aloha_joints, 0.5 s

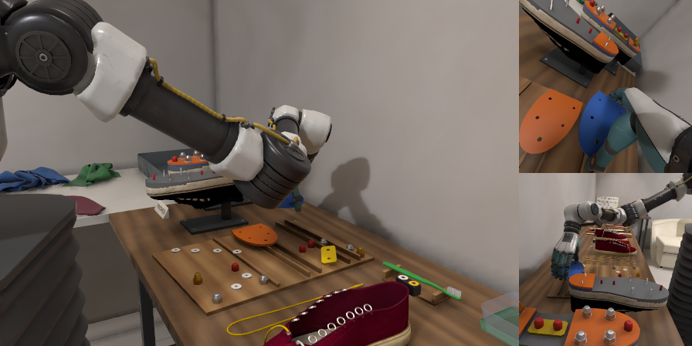R joints 20 53 79 67 -67 -27, 495 -537 93, 0 0 -100, 96 28 0, 96, tips 15 -21 118, 21 114 120, 4 113 121, -12 113 118, -29 105 102. Torso joints 339. Base. Camera -530 -368 418, 97 -10 -24, -10 -99 -1
[0.353, 0.927, 1.371, 1.170, -1.176, -0.473, 1.00, 0.015, -0.021, 0.118, 0.021, 0.114, 0.120, 0.004, 0.113, 0.121, -0.012, 0.113, 0.118, -0.029, 0.105, 0.102, 0.339, 0.000, 0.000, 0.000]

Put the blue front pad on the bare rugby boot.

[0.291, 0.832, 1.895, 0.641, -1.439, 0.453, 1.00, 0.013, -0.019, 0.119, 0.021, 0.107, 0.123, 0.004, 0.111, 0.122, -0.012, 0.112, 0.118, -0.029, 0.105, 0.102, 0.339, 0.000, 0.000, 0.000]
